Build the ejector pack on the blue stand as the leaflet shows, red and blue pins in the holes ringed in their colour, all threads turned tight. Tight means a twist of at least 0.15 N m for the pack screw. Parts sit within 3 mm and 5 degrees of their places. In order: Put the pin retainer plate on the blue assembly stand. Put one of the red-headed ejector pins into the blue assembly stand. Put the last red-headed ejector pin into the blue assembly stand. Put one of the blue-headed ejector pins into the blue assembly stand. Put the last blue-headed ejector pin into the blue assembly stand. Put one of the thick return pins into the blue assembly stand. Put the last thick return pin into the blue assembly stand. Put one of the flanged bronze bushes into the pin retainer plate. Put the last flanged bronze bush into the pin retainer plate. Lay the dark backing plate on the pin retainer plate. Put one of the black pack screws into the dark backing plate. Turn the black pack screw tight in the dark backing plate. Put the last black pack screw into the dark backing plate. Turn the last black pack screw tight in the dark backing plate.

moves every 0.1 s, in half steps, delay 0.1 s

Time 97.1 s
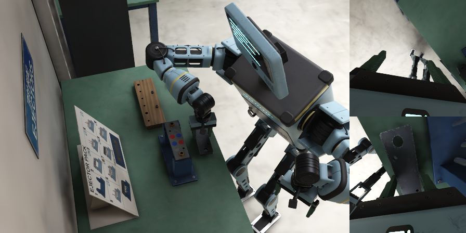C550 R530868523500600500402500482058e482803582 L599813409500600500425500566110e667793404

R487412479500496500500
R483408473500494500500e508448497
R483410473500494500500e509452493
R484420476499496502500e509458493
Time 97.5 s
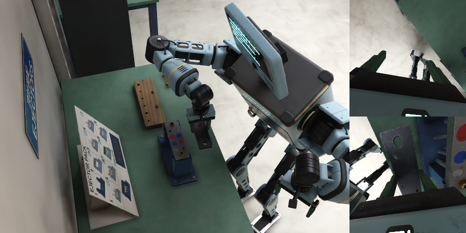C550 R527850519501600500402501478058e483793582 L599813409500600500425500566110e667793404

R489436480499496502500e507468494
R491454485e504480495
R495474491e501492498
R499488497498500499500e502496501
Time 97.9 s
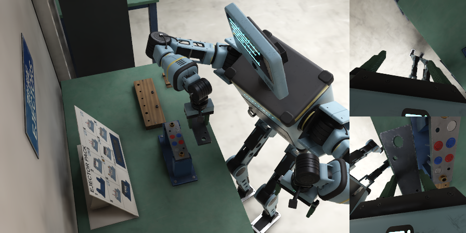C550 R525839515500600500403500476058e484787580 L599812409500600500425500566110e667793404

Re501498503
R500494500500500500500
R497494497
R476496485
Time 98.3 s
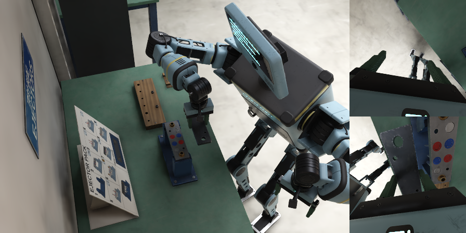C550 R525839515500600500403500475058e484787580 L599813410500600500425500566110e667793404

R453496474e498506499
R440498466e498504499
R439498464e499504493
R439496464e498508490
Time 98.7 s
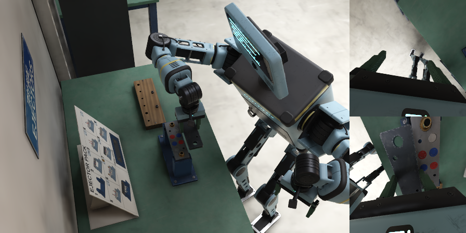C550 R515839509501600500403501475058e484788579 L599813409500600500425500566110e667793404

R440496466e500504485
R455502473e499506487
R471504481498502499500e499506491
R488500493e500504496
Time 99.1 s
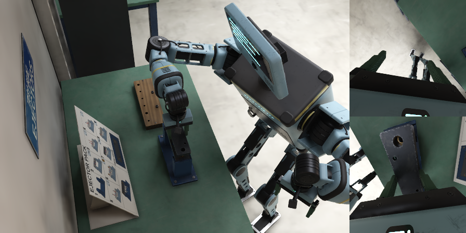C550 R503840502501600500403501476058e484790576 L599813409500600500425500566110e667793404

R496496498
hold
hold
hold
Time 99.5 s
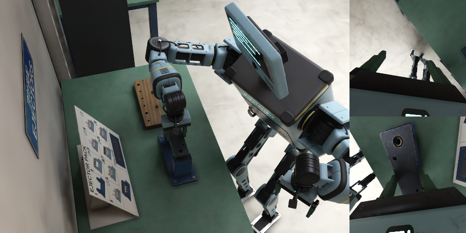C550 R502841501501600499403501476058e484791576 L599813409500600500425500566110e668793404

hold
R502492501
R504492502
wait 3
R501496498500498500500
R501500498
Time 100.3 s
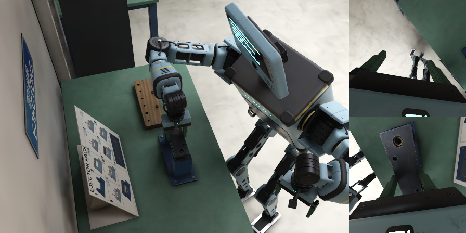C550 R503841502501600499403501476058e484791576 L599813409500600500425500566110e668793404

R501504498
R500504500
R502506501
R502506501
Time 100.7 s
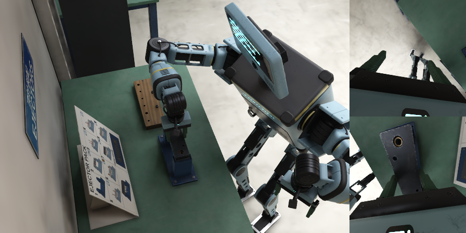C550 R502843501501600500403501475058e483792576 L599813409500600500425500566110e668793404

R502502501
hold
hold
R500502500500500500513
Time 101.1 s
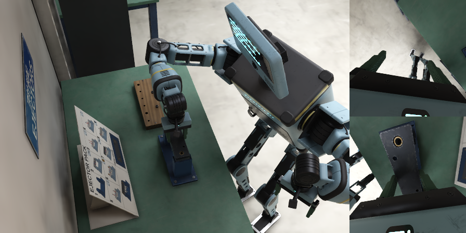C550 R503844501501600499403501475058e483793576 L599813409500600500425500566110e668793404

hold
hold
hold
hold
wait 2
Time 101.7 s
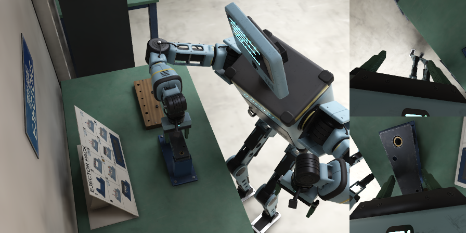C550 R503844501501600499403501475071e483793576 L599813410500600500425500566110e668793404

hold
R498502499
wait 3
R500472506500496500500e504484502
R496448516500488500460e505474515
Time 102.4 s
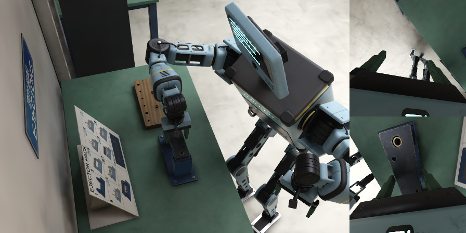C550 R502845501501600499403501475071e483793576 L599813409500600500425500566110e668793404

R485448546500468500460e503482545
R474466578500450500462e502500579
R466486596500442500500e505510597
R464498602502442501500
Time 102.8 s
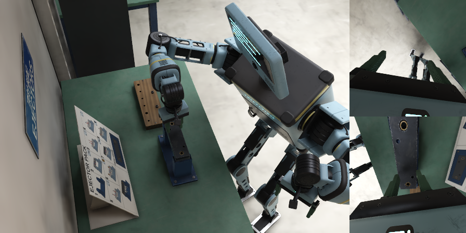C550 R499835511501600500411500454037e484790586 L599813409500600500425500566110e667793404

R466506603502442501500
R466508603500440500500
R466506603500440500500
R466508603502440501500
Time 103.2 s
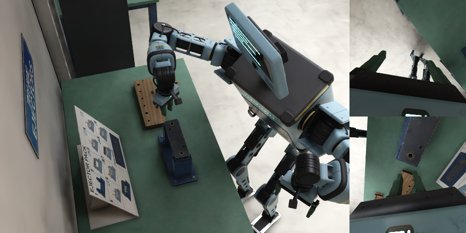C550 R492836533500600499439500421027e487795609 L599813409500600500425500566110e668793404

R466516601502440501500
R467526599500440500500
R469544589500440500500
R475564576502442501500
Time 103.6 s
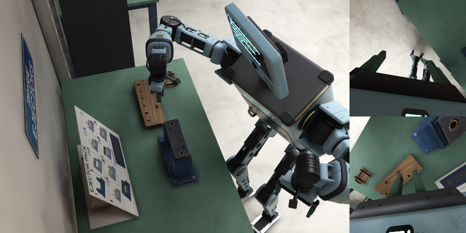C550 R484839555501600499480500402027e497802629 L599813409500600500425500566110e668793404

R480584557502444501500
R488590538500450500500
R493578521500470500500
R498560510
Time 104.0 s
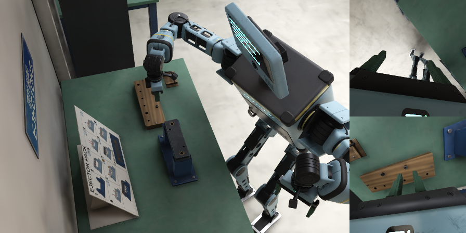C550 R480856568501600500521500402027e505807640 L599813410500600500425500566110e668793404

R499532502
hold
hold
hold
R500518500
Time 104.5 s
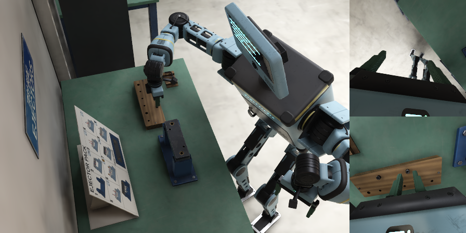C550 R480864569500600500525500403027e506808641 L599813409500600500425500566110e668793404

R497536501
R497536501
R500526500
R500514500
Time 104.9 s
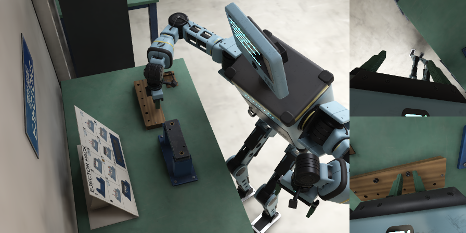C550 R479870569501600500525500403027e506809641 L599813410500600500425500566110e667793404

hold
hold
R500500500500500500473
hold
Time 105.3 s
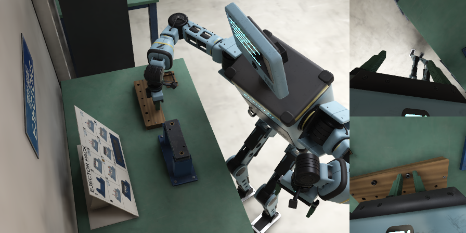C550 R479871569500600500525500403027e506809641 L599813410500600500425500566110e667793404

hold
hold
hold
hold
R501474498
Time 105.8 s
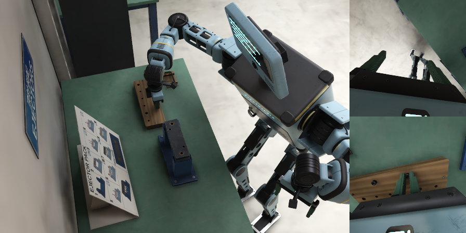C550 R479871569500600500525500403012e506809641 L599813410500600500425500566110e667793404

R501446498
R502420496500496500500
R505406489500488500500
R508402475500476500500
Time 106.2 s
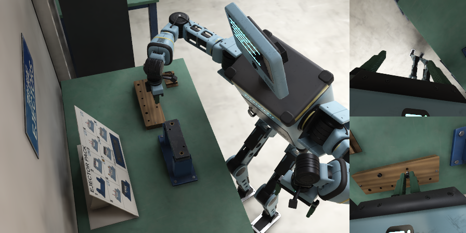C550 R480858568500600500527500404012e506808641 L599813410500600500425500566110e667793404

R514404462500468500500e469476465 Le499500502
R520416448501464498500
R525422430500462500500
R531442415500462500500
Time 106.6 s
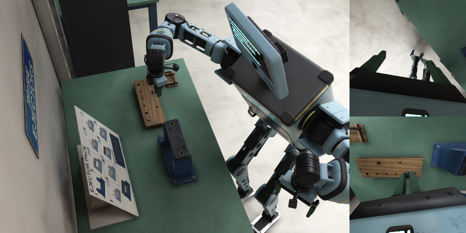C550 R483839559500600500549500413012e500804634 L599813410500600500425500566110e667793404

R534460408500462500500
R536474404501462498500e456468412
R537484403500462500500e463468407
R538490399498462499500e469472403
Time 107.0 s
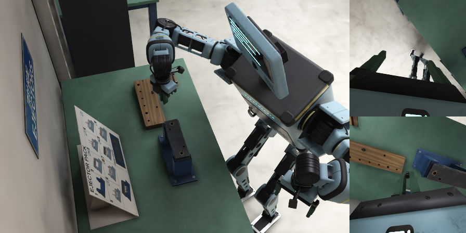C550 R491830539500600500572500430012e490797616 L599813409500600500425500566110e668793404

R539494397498462499500
R538492399498464499500
R537494401500464500500
R538494399500462500500e496482396
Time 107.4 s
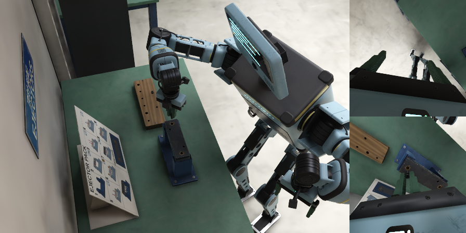C550 R499829517500600500589500454012e484792594 L599813410500600500425500566110e667793404

R537496401498462499500
R538504403497464501500
R534518413497466501500
R522534442498474499500
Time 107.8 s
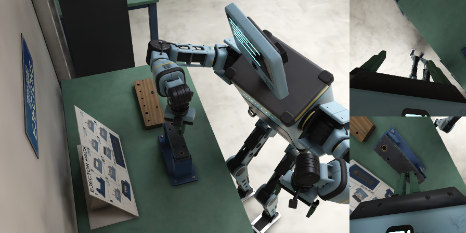C550 R507829496500600500598500480012e485789570 L599813409500600500425500566110e667793404

R509542473500484500500
R501530492
R500510500
Re500494506
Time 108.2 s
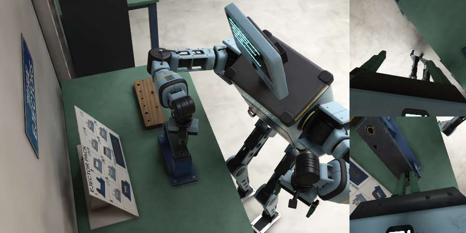C550 R509836490500600500600500490012e485793562 L599813410500600500425500566110e667793404

hold
hold
R501504498
R503506497
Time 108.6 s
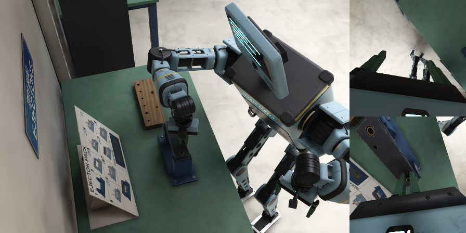C550 R509836490500600500600500490012e485792562 L599813409500600500425500566110e668793404

R503510497
R501512498
R500508500
hold
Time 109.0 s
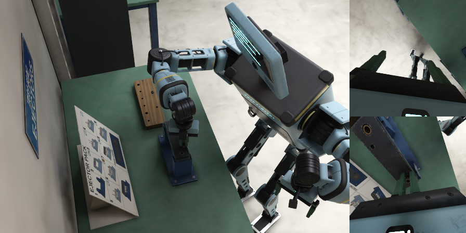C550 R510838490500600500599500490012e485793562 L599813409500600500425500566110e668793404

hold
R500510500
R500518500500506500500
R500514500500544500500
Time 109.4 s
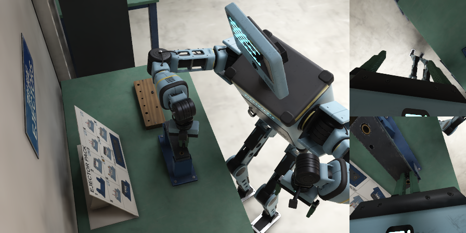C550 R510839490500600500599500489012e485794562 L599813410500600500425500566110e668793404

R500504500498584499500e501492503
R502502501500602500500
R502502501500606500500e503482503
R502502501500604500500
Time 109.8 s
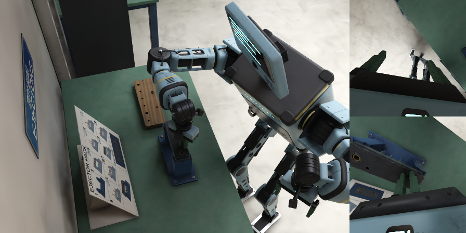C550 R509840490500600500575500434012e485793562 L599813410500600500425500566110e668792404

R503502499500606500500
R503502499501606498500e503490499
R503502499501604498500
R503502499500604500500e504482500
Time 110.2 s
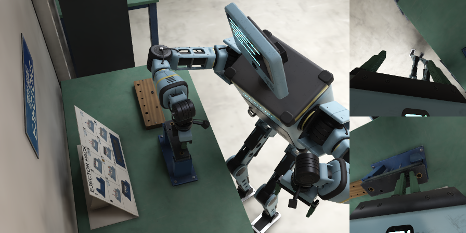C550 R509840490500600500506500400012e486791563 L599813410500600500425500566110e667793404

R503502499500606500500
R503502499500606500500
R503502499501604498500e504484500
R503502499498604499500
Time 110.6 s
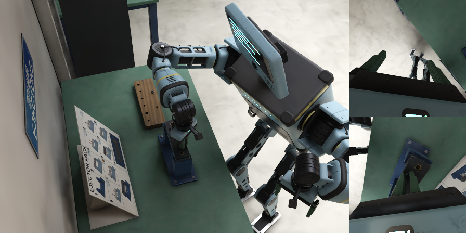C550 R509840490500600500433500426012e486788563 L599813410500600500425500566110e667793404

R503502497500606500500
R502502496500606500500e504486502
R502502496498606499500
R502502496498606499500e505482504
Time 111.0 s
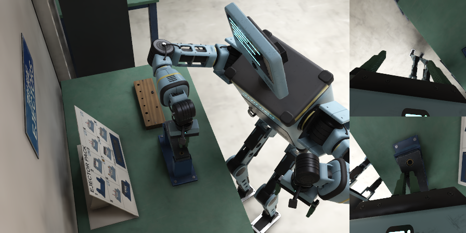C550 R510840490500600500400500495012e487784563 L599813410500600500425500566110e667793404

R501502498500606500500
R501502498500604500500e506482500
R501502498500606500500
R501502498500606500500e509478499
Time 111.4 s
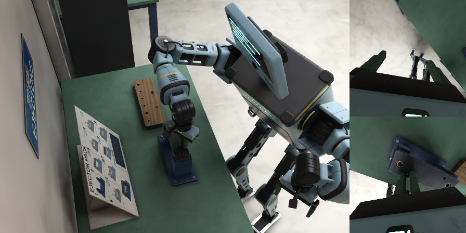C550 R510840490500600500426500568012e489780564 L599813410500600500425500566110e668793404

R501502498500606500500
R501502498500606500500e510478498
R499502497500604500500
R499502497500604500500e511476500
